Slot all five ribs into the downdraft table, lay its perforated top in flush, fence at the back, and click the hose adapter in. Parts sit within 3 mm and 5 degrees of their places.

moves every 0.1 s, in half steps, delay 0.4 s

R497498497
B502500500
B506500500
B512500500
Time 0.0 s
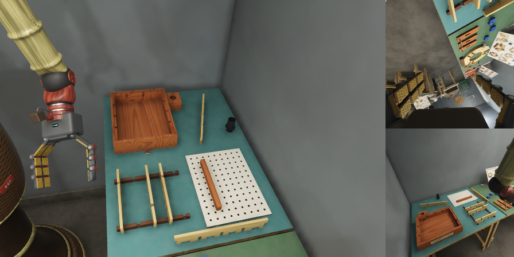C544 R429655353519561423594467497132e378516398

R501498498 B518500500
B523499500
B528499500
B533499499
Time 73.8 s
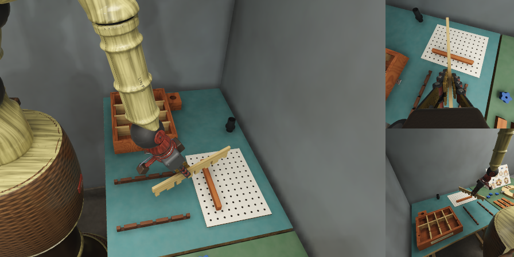C544 R499683398533588533568502426008e449521374

R428498599507454501500
R427498600506456502500
R425498599506456502500
R428496599506456502500
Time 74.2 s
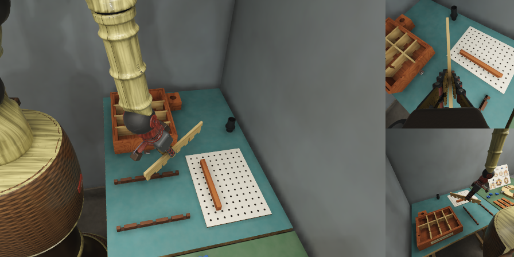C544 R487683415522588542585504447008e448521383

R428498596506458502500
R429496597506458502500
R429496597505460504500
R431498596505462504500
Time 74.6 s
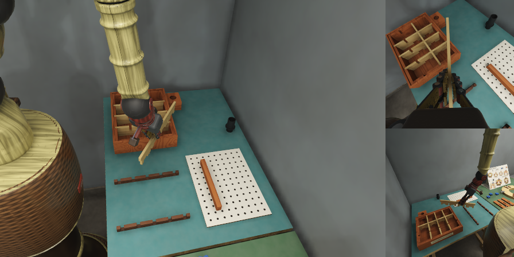C544 R473683435507587549597506475008e447521395

R432502591505466504500
R437506585506470502500
R444512573503476503500
R454518560503480503500
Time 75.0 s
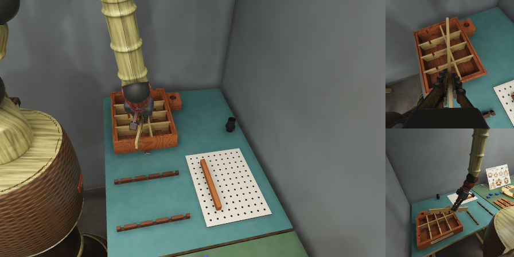C544 R457683457490586550599509505008e444522409

R466522542503484503500
R476524527503490500500
R487520513503494500500
R493514505
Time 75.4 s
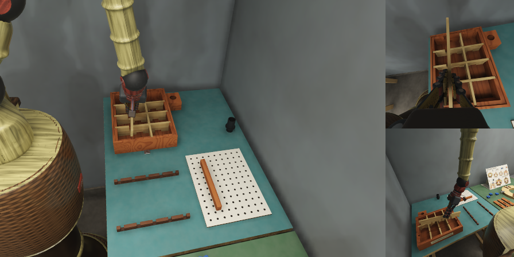C544 R447687472480585549597510522008e441525422

hold
R497500497
hold
hold
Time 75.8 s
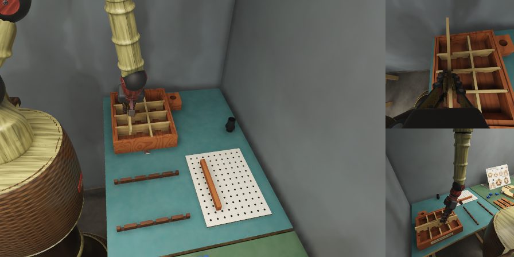C544 R445691475478584549596510525008e442530426

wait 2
R498498496
R498498493
R498496493
hold
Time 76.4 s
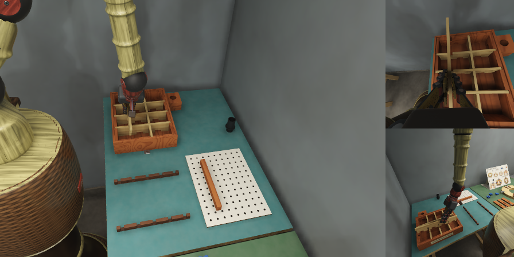C544 R445691475478584549596510525008e443530427

hold
hold
hold
hold
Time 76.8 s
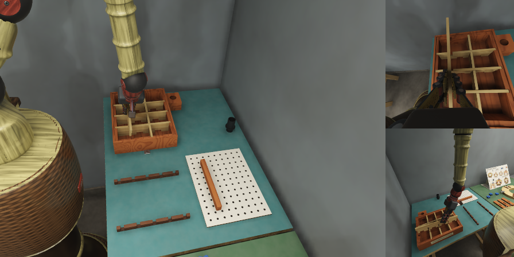C544 R445691474478584549596510525008e443530426

hold
R497500497
R497504497
R497508497500502500500
R498508499
R498508499
R498508499
R499506494
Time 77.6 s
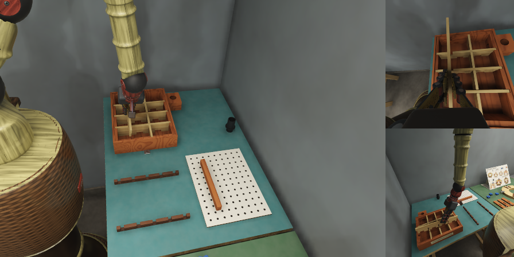C544 R444692474478584549596510525008e443532427

R500502490
R500500487500500500500
R498502493496500499500
R497506497491500498500
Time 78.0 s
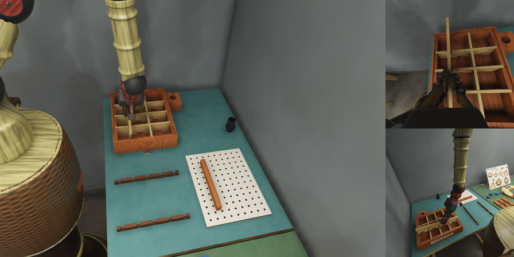C544 R444695474479585549596510525008e445534428

R497508497490500497500
R497510497491500498500
R497510497491500498500
R497510497
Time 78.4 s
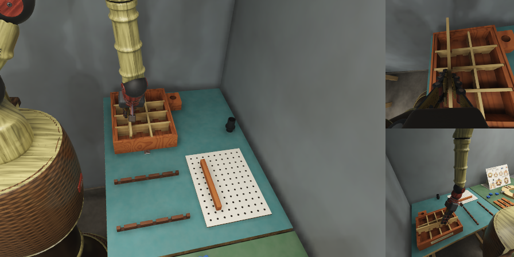C544 R445696474479585548596510524008e444534428

R497510497496500499500
R497510497496498499500
R497510497
R497510497
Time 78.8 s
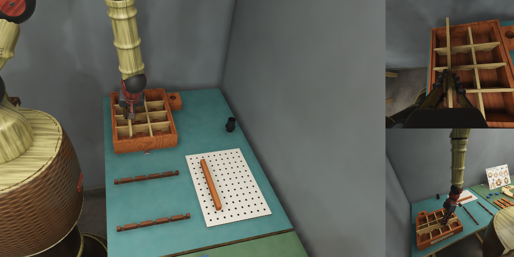C544 R445698475480588542597511523008e443534431

R497510497
R497508497
R497508497
R501506498
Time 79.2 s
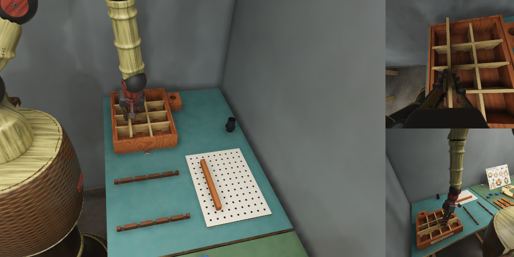C544 R445701475480590540596511524008e444536433

R506502499
R509504502501500496500
R504502501504500488500
R498498499505502481500
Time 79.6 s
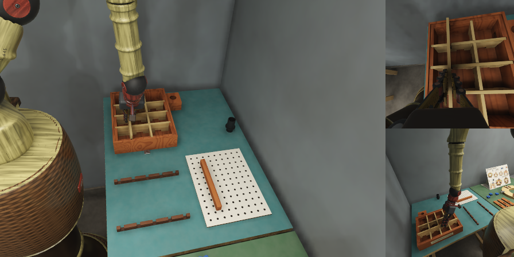C544 R445703475480589540596511524008e445538434

R497500497506502474500
R496502499505502478500e474504510
R494502498503500487500
R491502495
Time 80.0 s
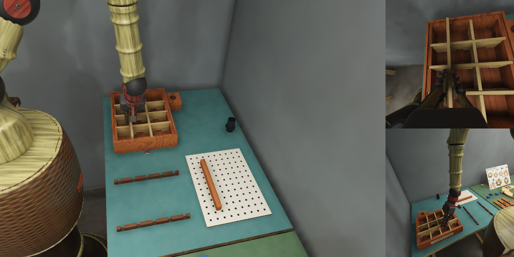C544 R445704475486590542597504524008e442539434

R493500497499500502500
R493498497498500506500
R495500496498500509500
R498504496498500509500
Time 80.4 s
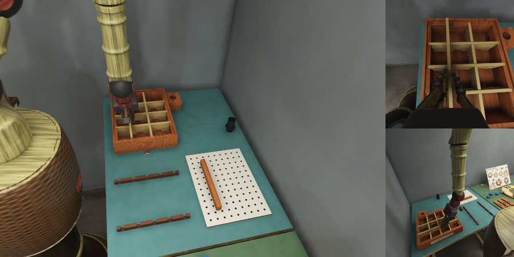C544 R444705475496590544597493524008e439539435

R500508497499500507500
R500510497
R500510497
R498508499
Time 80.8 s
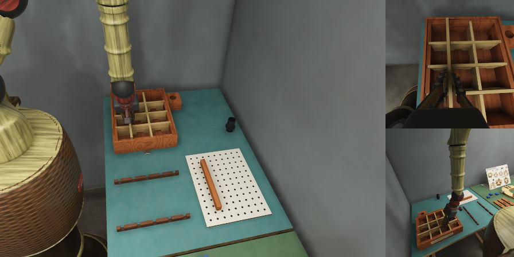C544 R444706475491590542597498524008e441540435

R498508499
R498504499
hold
R498504499
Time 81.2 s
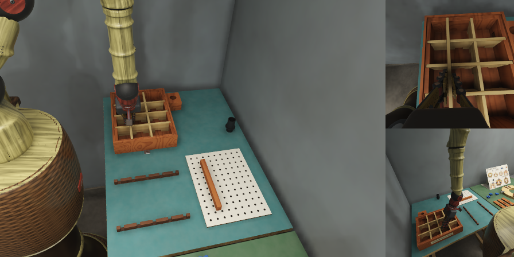C544 R445708475490590542597500524008e443542436

hold
R498504499500500500521
R498502499
R498500499
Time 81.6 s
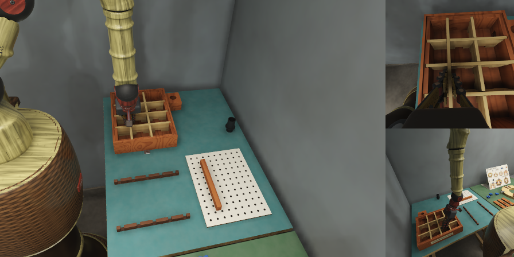C544 R444709475489590543597500524008e443543436

hold
hold
hold
hold
hold
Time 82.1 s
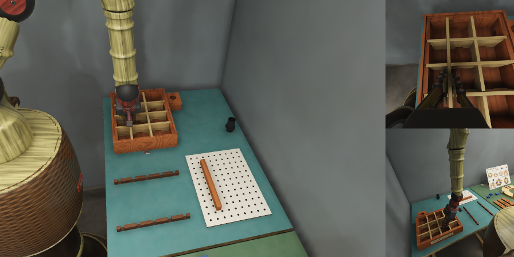C544 R445709475489590542597500524019e444543437

hold
R498474499
R501448496498500499500
R510418488496500499500
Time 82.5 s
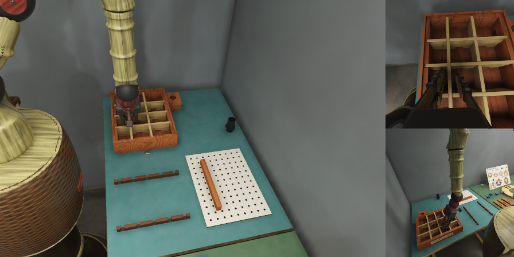C544 R444709475489590542597500524029e443543436

R521410473491500495510
R549428455486500486500
R574456436482502475500
R590480426479502472500
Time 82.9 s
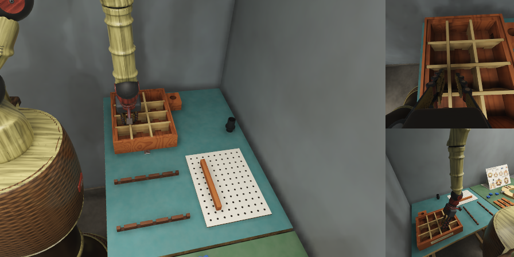C544 R445703475490590542597500524029e440534433

R594490424476502473500
R593496423474502474500
R591498422472502477500
R590496421471504479500
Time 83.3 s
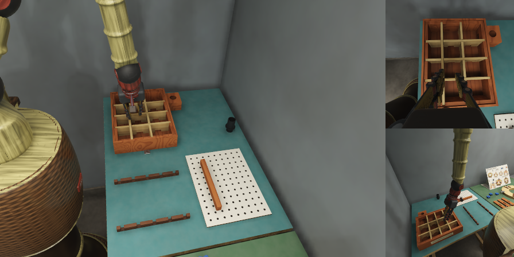C544 R457690465501594533597490524030e436523423

R591498419468504482500
R592498420468504485500
R592498420469506488500
R594498422469506491500
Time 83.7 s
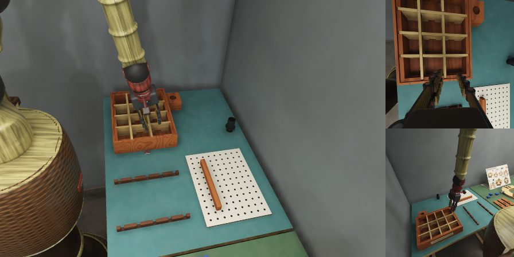C544 R476690450517597516594480526039e437524418

R592496420471508492500
R590498421473508496500
R588498419473510499500
R584502424475510503500
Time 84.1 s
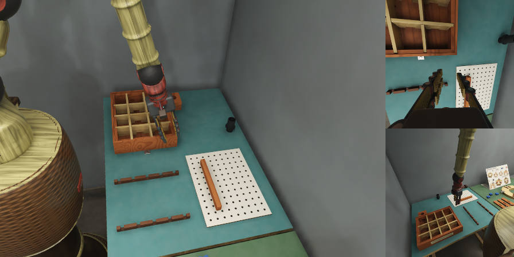C544 R495690435526597496593476528039e445526417

R579508430475508506500
R567516439477506510500
R554522449480504512500
R537526463480502515500
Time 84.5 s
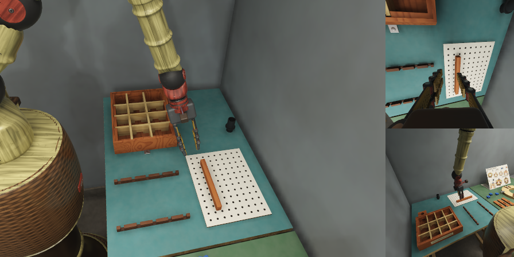C544 R514690420526594477594480526039e455532414

R524528473483500517500
R511524486490500512500
R503516493
R498506496498500499500
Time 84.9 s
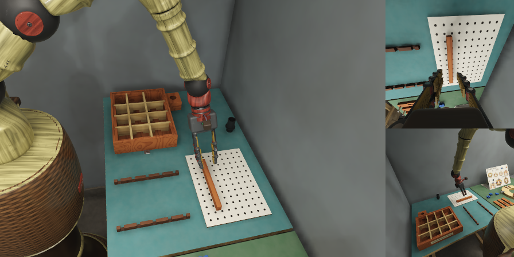C544 R528694408516591461597494525039e465542413

hold
hold
R498498499
hold
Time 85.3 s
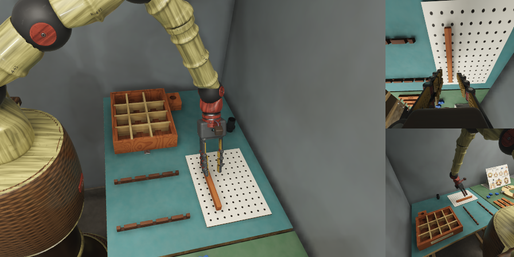C544 R530698407510589456597501525039e469548414

hold
hold
hold
hold
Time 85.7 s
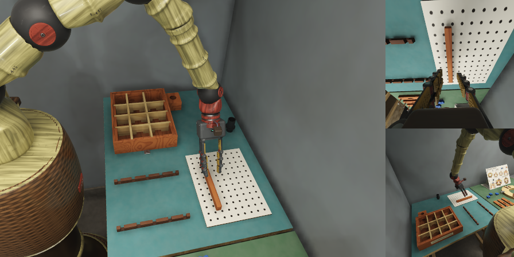C544 R529698407511589456597501525039e469548414

R497518497
R497538497
R495552496
R500546497
R497540497
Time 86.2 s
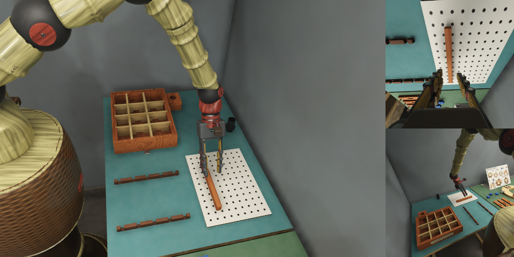C544 R529701407511589456597501525039e469549414

R497532497500500500485
R498524499
R498516499
R498508499
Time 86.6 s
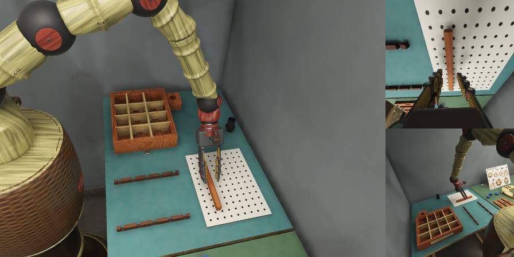C544 R529710407510589456597501525039e473557416

hold
hold
R497496497501500498472
hold
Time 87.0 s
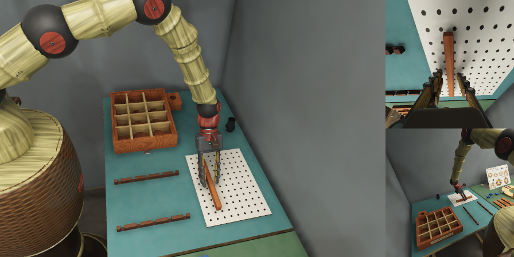C544 R529714407510589456597501525035e474561416

hold
hold
hold
hold
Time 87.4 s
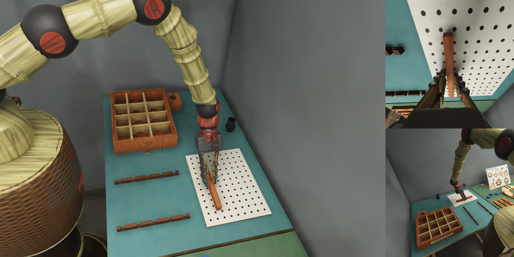C544 R529714407511589456597500525018e474561416

hold
hold
R498480496
R498462496
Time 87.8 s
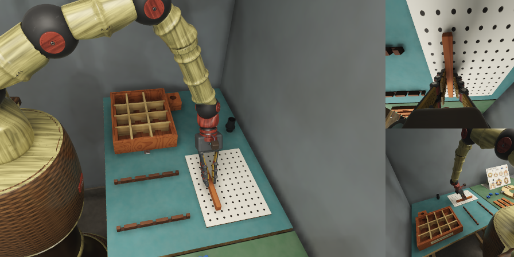C544 R529714407511589456597500525017e474561416

R501438498
R496420502
R491404511500504500500
R481400523500512500500
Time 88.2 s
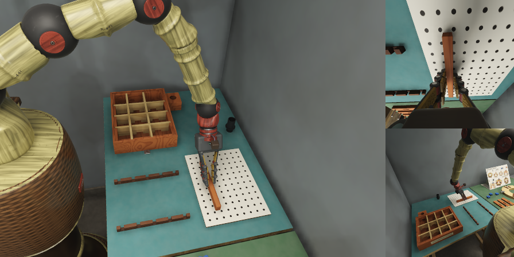C544 R529712406510589456597501525017e473558416

R473422540498530499500
R463450552498546499500
R459474557500554500500
R463482555501554498500
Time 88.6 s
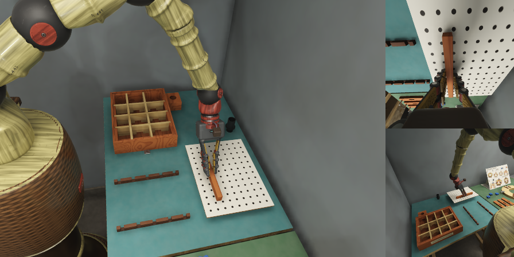C544 R527695409508589456598502521017e467546415

R461488551501554498500
R461490548501554498500
R462492547501556498500
R462492547500556500500
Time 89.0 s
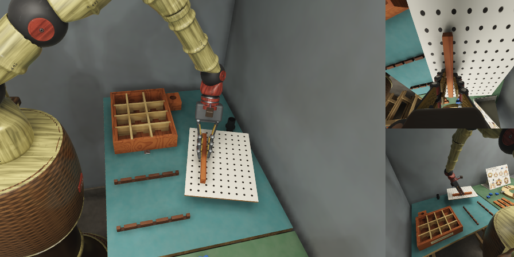C544 R519688421490589455598502482017e465545420

R465494546500554500500
R468494546501554498500
R466496545501554498500
R468494543500556500500
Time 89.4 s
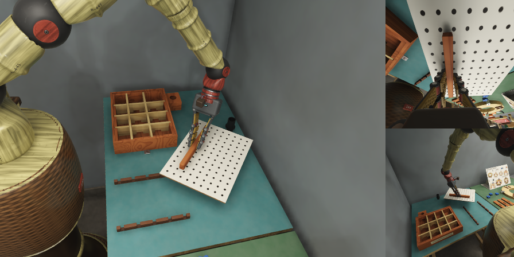C544 R512687430475589461586502449017e465548422

R468494543500556500500
R468494543500554500500
R468496543500554500500
R467496541500556500500
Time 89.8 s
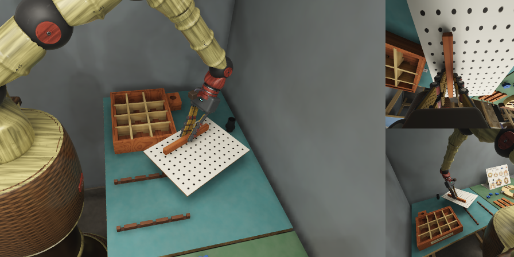C544 R505687440463589474561502420017e466550422

R469494542500556500500
R469494542500554500500
R469494542499554502500
R469494542499556502500
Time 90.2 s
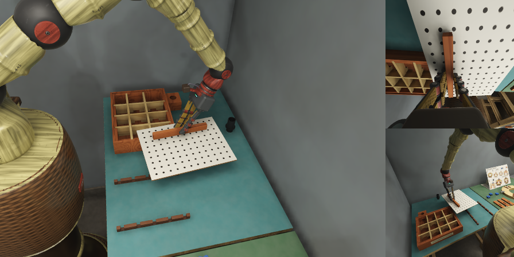C544 R498687450455589493521502402017e466549421

R471492543499556502500
R469494545500554500500
R469494545500554500500
R466494545499554502500
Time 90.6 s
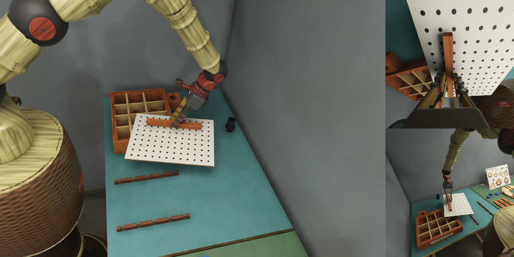C544 R493687458454589508487502401017e464545420

R467494548500554503500
R467494548502554501500
R466496549500554503500
R464496551500554503500
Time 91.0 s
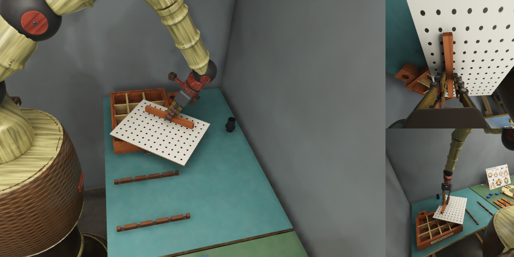C544 R486687469462589527446502416017e460540420

R464500551500552503500
R464502548500548500500
R466506542499542502500
R470508537500536503500
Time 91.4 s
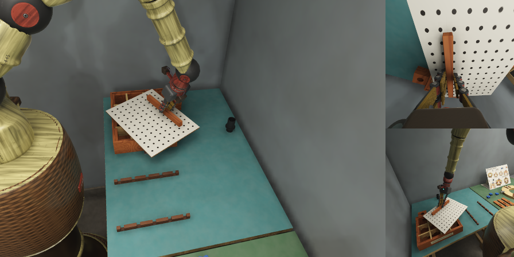C544 R479688479475588540418503443017e453535423

R477514528500528503500
R482516519500520503500
R490514510500510503500
R492510504502504501500
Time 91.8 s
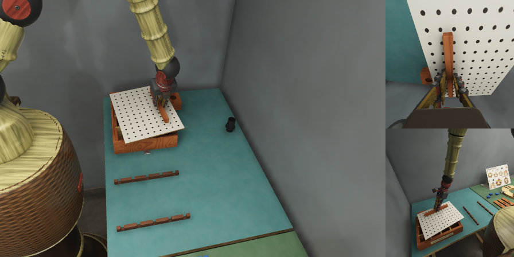C544 R474690487487588545406503467017e447534428

R496504499
hold
hold
hold
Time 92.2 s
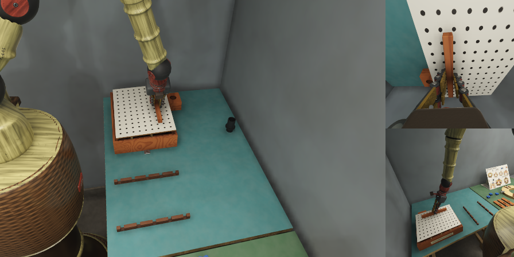C544 R472693491491588546403502476017e445536431

R497496497500500503500
Re514500511
hold
hold
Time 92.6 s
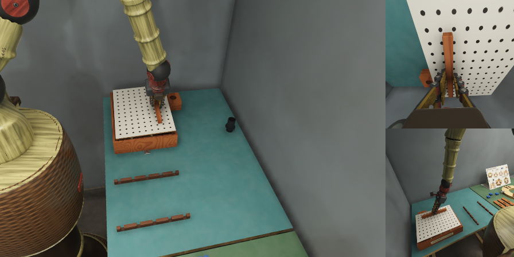C544 R471694491491588546403503476017e445536431

hold
hold
hold
hold
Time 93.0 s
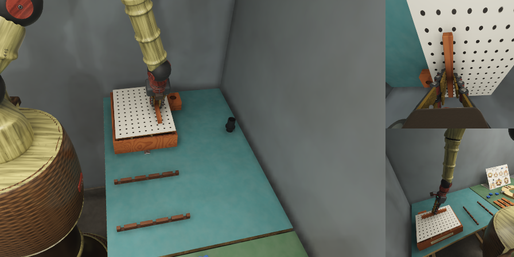C544 R472694491490588546403502476017e446536432

R495496496
hold
hold
hold
hold
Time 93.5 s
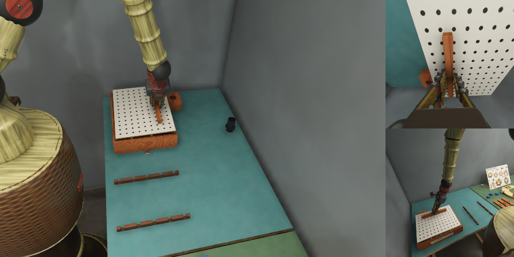C544 R471694491490588546403502476017e446536432

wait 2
R498496496
R497502497499498504500
R497506497
R497508497
R498504496
R493500492
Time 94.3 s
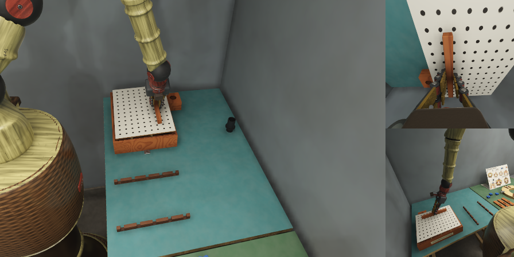C544 R471694491490588546403502475017e447537432

R492496488
R490498487
R493502492497500503500
R497506495
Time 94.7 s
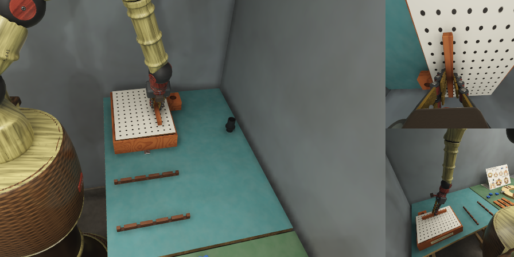C544 R471697491489588545403500475017e448538433

R498508496496500505500
R498506499
R498504499
hold
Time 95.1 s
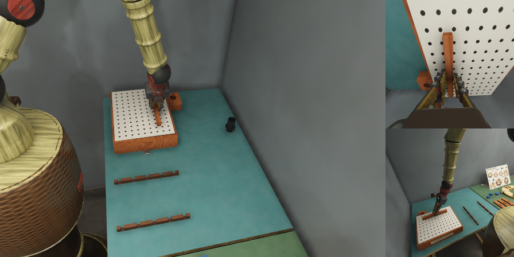C544 R471697490488589545403500475017e448539433

hold
R498500499500500500522
hold
R498498499
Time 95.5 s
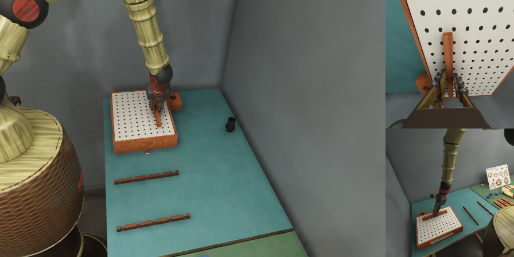C544 R471699490487589543403498475017e449540434

hold
hold
hold
hold
